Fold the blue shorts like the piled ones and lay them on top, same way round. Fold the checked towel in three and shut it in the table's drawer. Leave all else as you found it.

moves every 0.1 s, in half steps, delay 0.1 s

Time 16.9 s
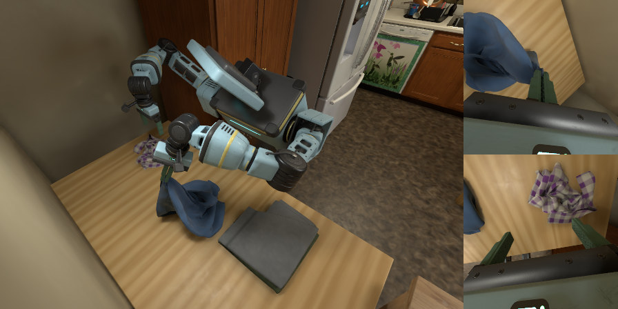C544 R406661469500600500425500566110e416602546 L440645378455588489411454499003e536621366

L500430504505480525500
L503430504505478525500
L503428504505478525500e518470505
L501426503505480525500e519468508
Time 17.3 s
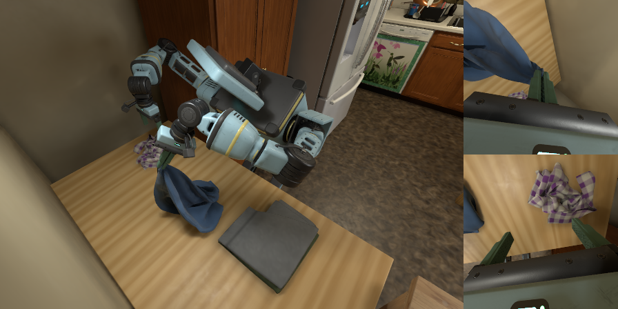C544 R406661469500600500425500566110e416602546 L441630379441579483422439484003e540616366

L501426503508482524500
L503424504509484525500
L503424504511488526500
L503422506513490527500
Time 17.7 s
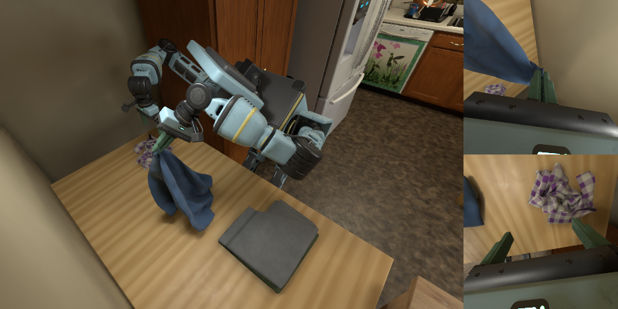C544 R406661469500600500425500566110e416602546 L441614380430568478438427471003e543610367

L504422505513490527500
L505420503513490527500
L505418503513490527500
L506418501511488526500
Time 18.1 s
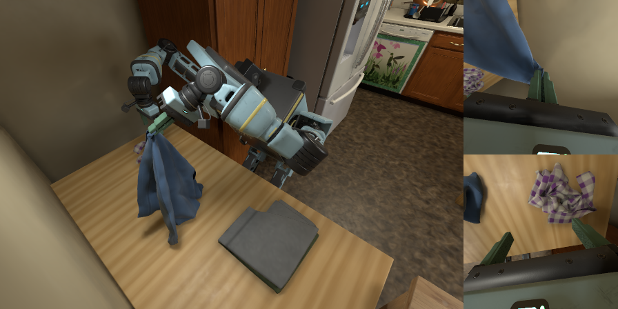C544 R406661469500600500425500566110e416602546 L442596381419555478456420459003e546607368

L506416501511488526500
L506418501513490527500
L508418502513490527500
L506434501509492521500
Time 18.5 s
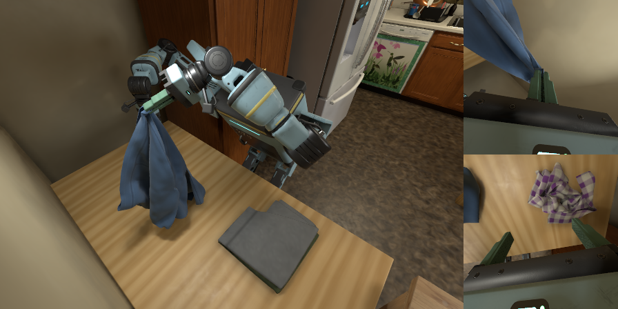C544 R406661469500600500425500566110e416602546 L443578381412540475476417449003e547603370

L506452501505494516500e491496504
L503474499e488506501
L501492498503498504500e496504500
hold
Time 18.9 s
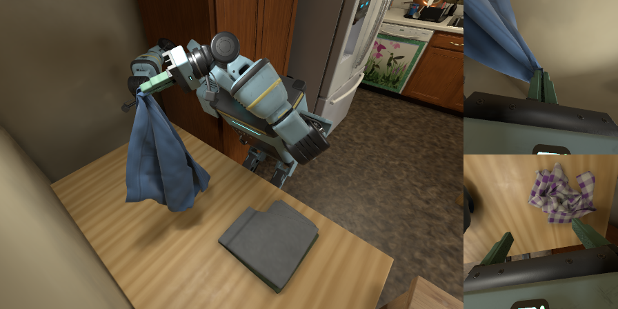C544 R406661469500600500425500566110e416602546 L444568381409531473488418444003e546601372

hold
L499500502
hold
hold
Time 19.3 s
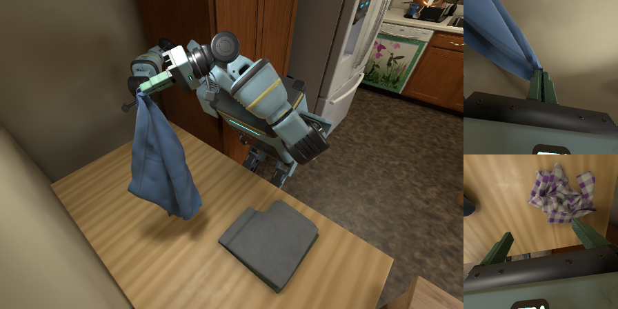C544 R406661469500600500425500566110e416602546 L444567381409531473489418444003e546601372

hold
hold
hold
hold
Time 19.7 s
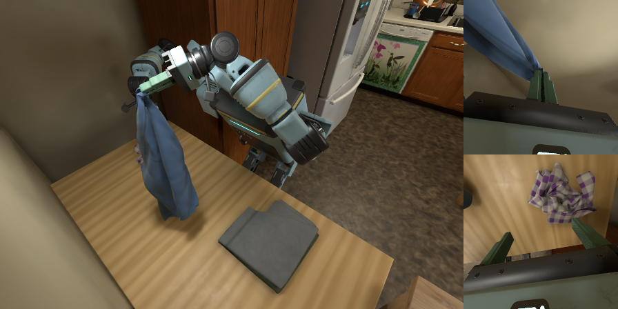C544 R406661469500600500425500566110e416602546 L444568381409531473489418444003e546602372

hold
hold
hold
hold
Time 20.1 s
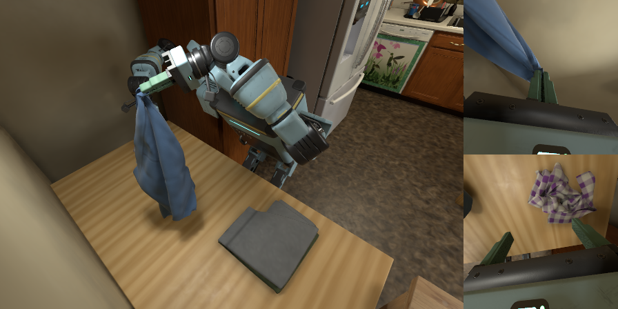C544 R406661469500600500425500566110e416602546 L444568381409531473489418444003e546602372

hold
hold
hold
hold
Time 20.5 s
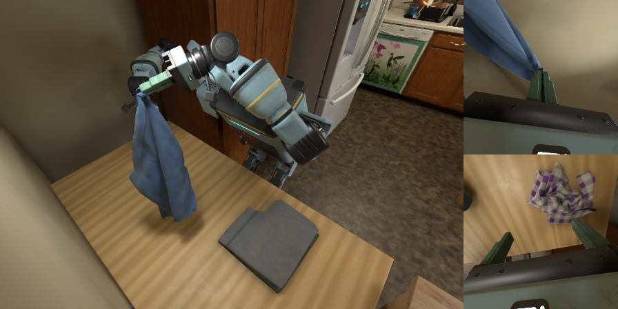C544 R406661469500600500425500566110e416602546 L444568381409531473489418444003e546602372

hold
hold
hold
hold
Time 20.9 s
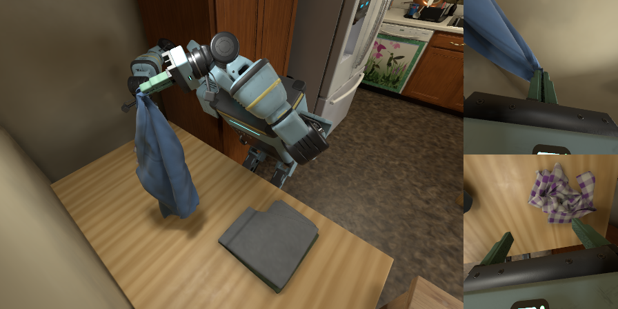C544 R406661469500600500425500566110e416602546 L444568381409531473489418444003e546602372

hold
hold
hold
hold
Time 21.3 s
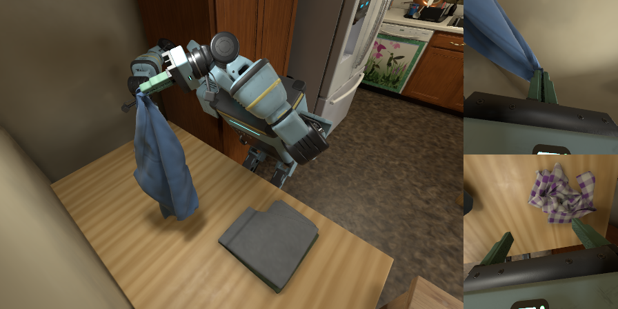C544 R406661469500600500425500566110e416602546 L444568381409531473489418444003e546602372

hold
hold
hold
hold
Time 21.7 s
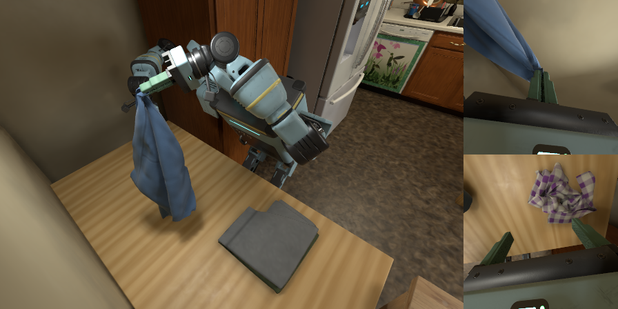C544 R406661469500600500425500566110e416602546 L444568381409531473489418444003e546602372

hold
hold
hold
hold
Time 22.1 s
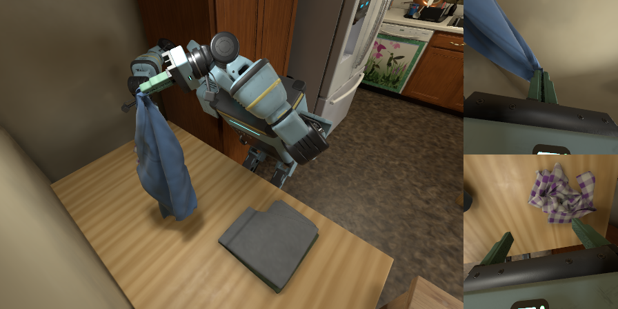C544 R406661469500600500425500566110e416602546 L444568381409531473489418444003e546602372

hold
hold
hold
hold
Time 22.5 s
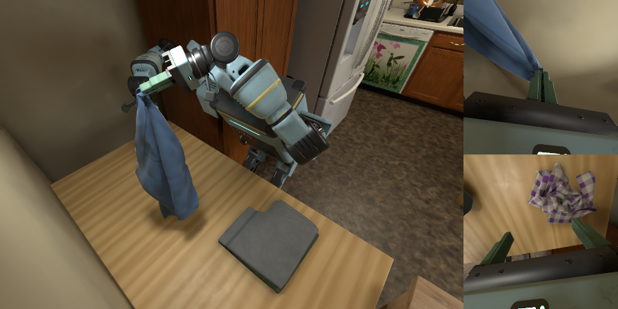C544 R406661469500600500425500566110e416602546 L444568381409531473489418444003e546602372

hold
hold
hold
hold
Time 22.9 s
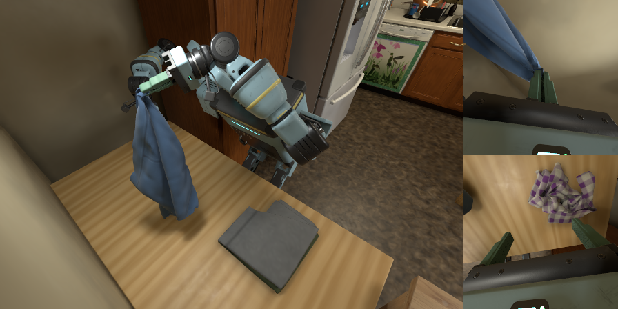C544 R406661469500600500425500566110e416602546 L444568381409531473489418444003e546602372

hold
hold
hold
hold
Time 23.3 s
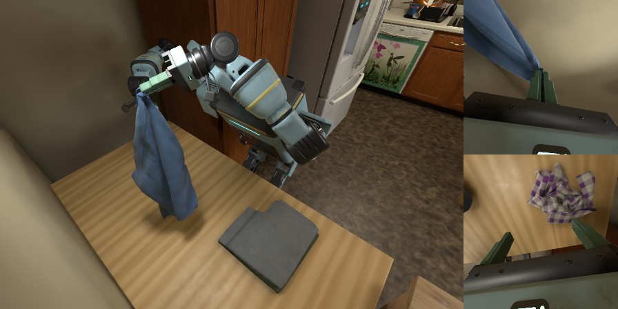C544 R406661469500600500425500566110e416602546 L444568381409531473489418444003e546602372

hold
hold
hold
hold
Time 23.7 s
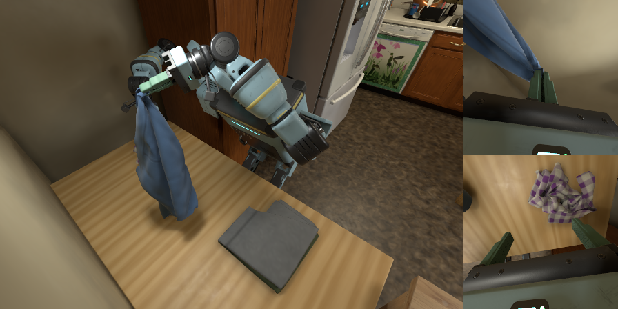C544 R406661469500600500425500566110e416602546 L444568381409531473489418444003e546602372

hold
hold
hold
hold
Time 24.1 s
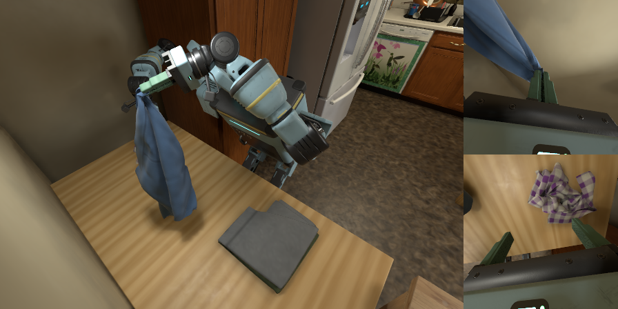C544 R406661469500600500425500566110e416602546 L444568381409531473489418444003e546602372

hold
hold
hold
hold
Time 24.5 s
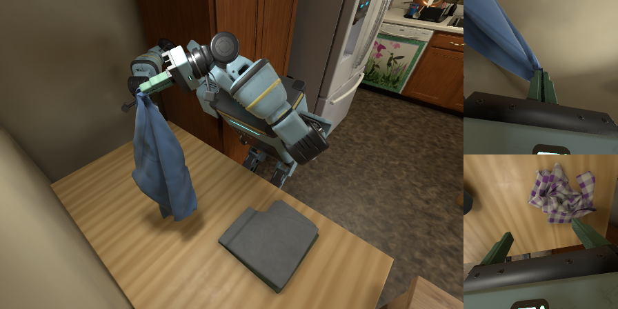C544 R406661469500600500425500566110e416602546 L444568381409531473489418444003e546602372

hold
hold
hold
hold
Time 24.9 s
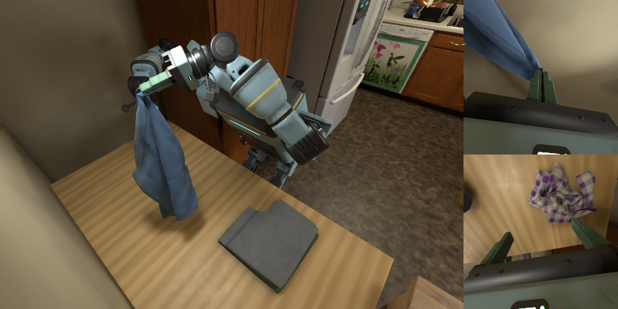C544 R406661469500600500425500566110e416602546 L444568381409531473489418444003e546602372

hold
hold
hold
hold
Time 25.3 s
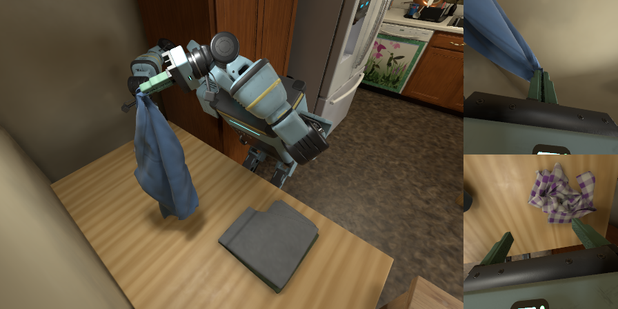C544 R406661469500600500425500566110e416602546 L444568381409531473489418444003e546602372

hold
hold
hold
hold
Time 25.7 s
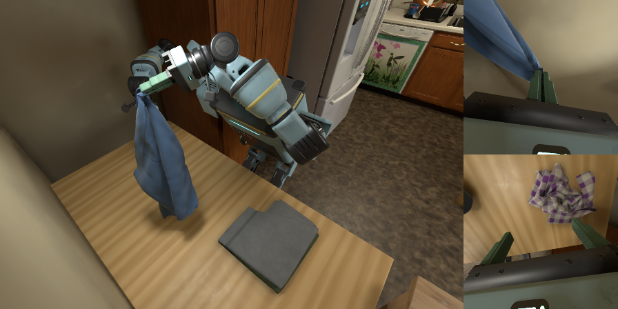C544 R406661469500600500425500566110e416602546 L444568381409531473489418444003e546602372

hold
hold
hold
hold
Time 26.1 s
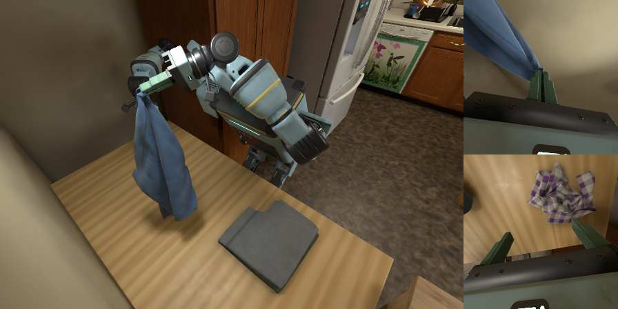C544 R406661469500600500425500566110e416602546 L444568381409531473489418444003e546602372

hold
hold
hold
hold
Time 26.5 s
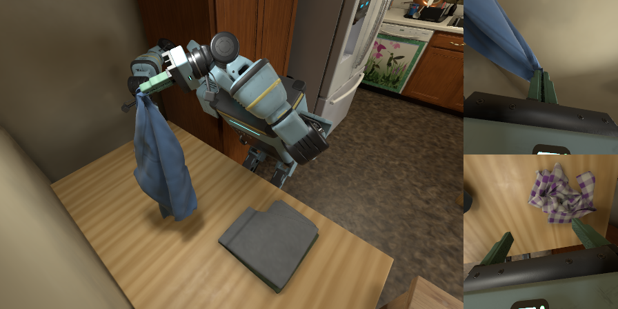C544 R406661469500600500425500566110e416602546 L444568381409531473489418444003e546602372

hold
hold
hold
hold
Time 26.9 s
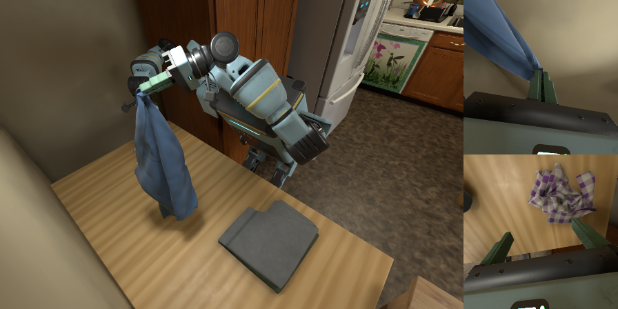C544 R406661469500600500425500566110e416602546 L444568381409531473489418444003e546602372

hold
hold
hold
hold
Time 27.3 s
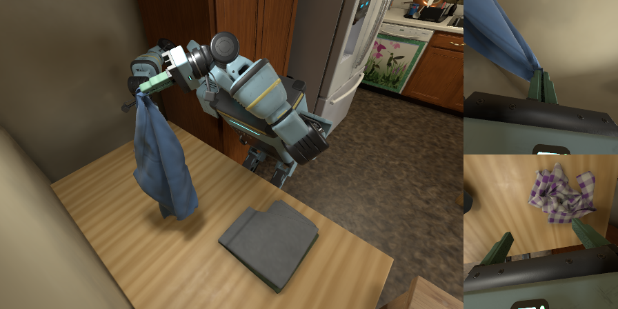C544 R406661469500600500425500566110e416602546 L444568381409531473489418444003e546602372

hold
hold
hold
R503498495498506495500
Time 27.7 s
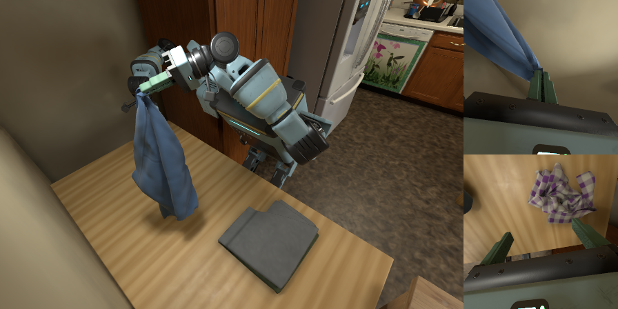C544 R406661469500600500425500566110e416602546 L444568381409531473489418444003e546602372

R506496489499512488500
R506494485499518481500
R508492481497524476500
R509492480497526476500
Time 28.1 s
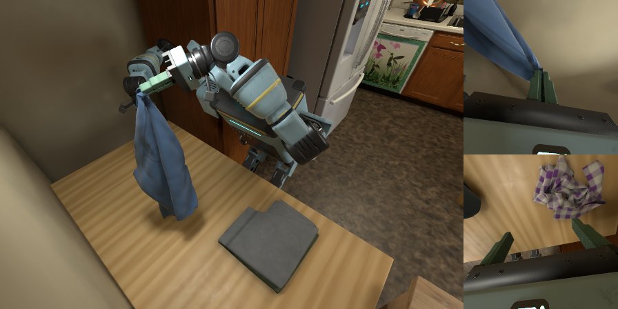C544 R407660467511599498433508574110e416602544 L444568381409531473489418444003e546601372

R511490479497526476500
R511490479498526474500
R509490478498524474500
R508490477497524476500
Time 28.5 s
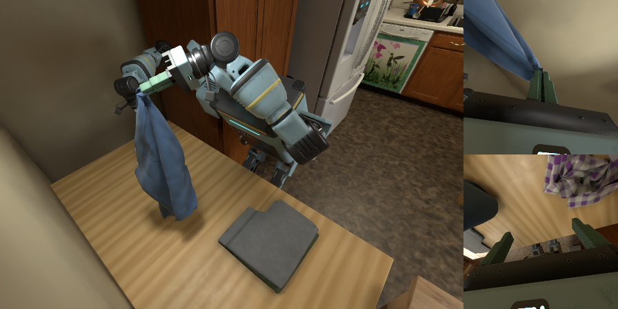C544 R410658462529595493452521585110e414602541 L444568381409531473489418444003e546601372

R508490477497526476500
R509490478497526476500
R509490478497524476500
R508490477497524476500e487520500
